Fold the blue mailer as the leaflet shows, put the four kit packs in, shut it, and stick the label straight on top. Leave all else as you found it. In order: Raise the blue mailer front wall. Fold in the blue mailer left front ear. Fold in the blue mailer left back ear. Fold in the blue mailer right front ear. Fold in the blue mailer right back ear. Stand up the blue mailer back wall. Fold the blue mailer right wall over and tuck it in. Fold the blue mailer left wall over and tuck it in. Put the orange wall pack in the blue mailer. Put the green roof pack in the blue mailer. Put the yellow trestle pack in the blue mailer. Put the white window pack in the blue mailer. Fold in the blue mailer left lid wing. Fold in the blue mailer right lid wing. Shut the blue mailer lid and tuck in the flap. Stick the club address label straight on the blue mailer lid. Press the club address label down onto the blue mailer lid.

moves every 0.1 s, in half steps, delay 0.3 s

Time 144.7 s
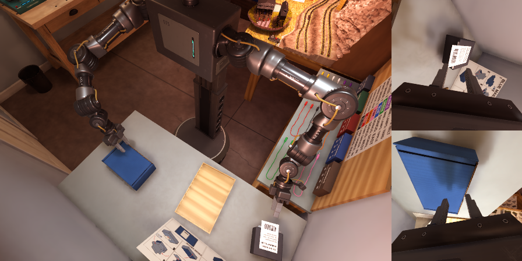C561 R400741357531591473522520595035e367656433 L580737274481567428484426435040e615635347

R423486513473434522500
R421486512475434520488
R420488513475434520500
R426488513475438520500
R454492508483460514500
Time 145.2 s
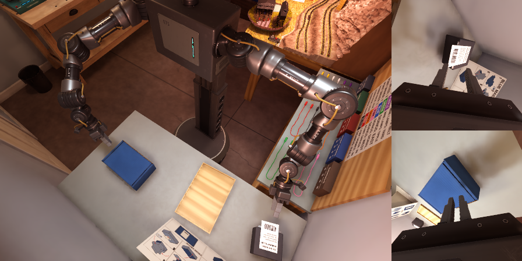C561 R380736360530590470461540583012e361647438 L580737274481567428484426435040e615635347

R483496501
hold
hold
hold
hold
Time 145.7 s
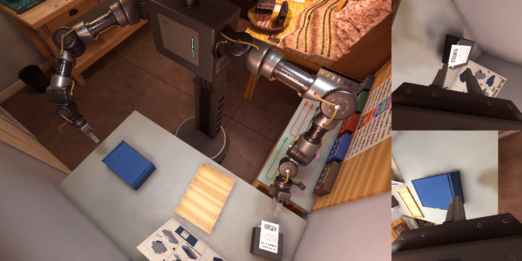C561 R366733363531589468427544552000e359642440 L580737274481567428484426435040e614635347

hold
L499500502
hold
hold
hold
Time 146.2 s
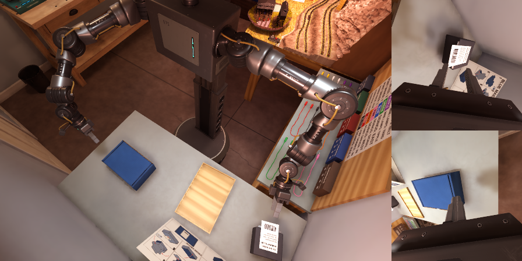C561 R366733362531589468427544552000e359642440 L580737274481567428484426435040e614635347

R499500502 L498520487
L497542476
L495554469
L496552468500502500500e462542467
L493544468e467540474
L493532468
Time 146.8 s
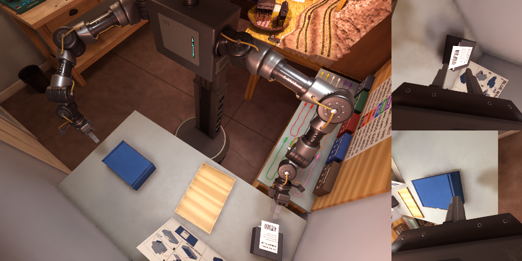C561 R366733363531589468427544552000e359643440 L580741272481567428484426435040e611638344

L490514465
L491504468500498497490
L493492478
L496484489500500500460
L501486496
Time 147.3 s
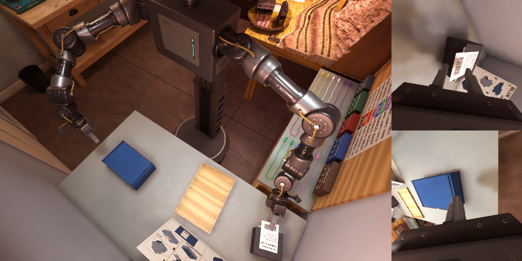C561 R366733363531589468427544552000e359643440 L578751263480567428483426435040e603647337

hold
hold
hold
hold
L498498496
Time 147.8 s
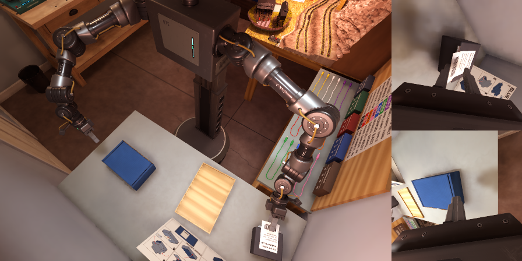C561 R366733363531589468427544552000e359643440 L577749261481568429483426435025e603646337

L496484489
L496464483
L494444476
L494438479
L495424488
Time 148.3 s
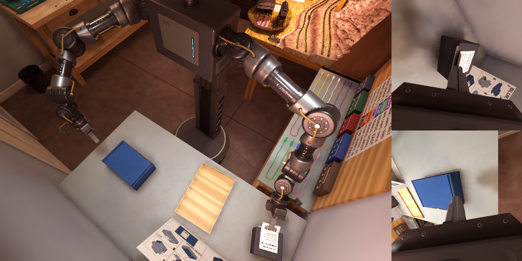C561 R366733363531589468427544552000e359643440 L577748260481568429483427434000e603645337

L498414496
L502416504
L494426510
L450456521500506500500
L403486533500512500500
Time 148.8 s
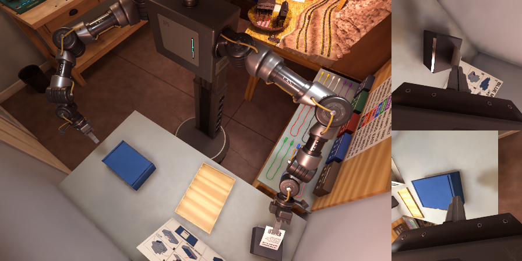C561 R366734362531589468427544552000e359643440 L576731256481567428483426435000e610637343

L375502540500514500500
L381502540500512500500
L421498527500508500500
L471498512
hold
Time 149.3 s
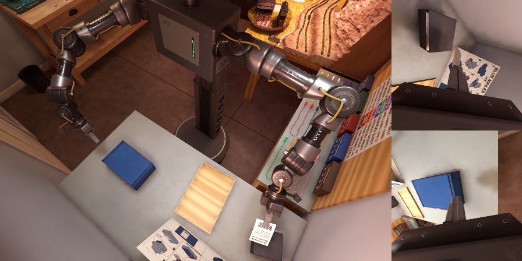C561 R366733363531590468427544552000e359643440 L560721262477567430479426436000e613634345

hold
hold
hold
L449500517500506500500
L399500534500510500500
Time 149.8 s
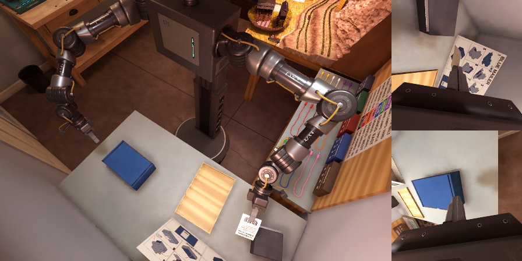C561 R366733363531589468427544552000e359643440 L550721266474567430477426437000e611635343

L371500545500514500500
L373500544500514500500e450518454
L373500544500514500500
L374498542500514500500
L374502545500514500500
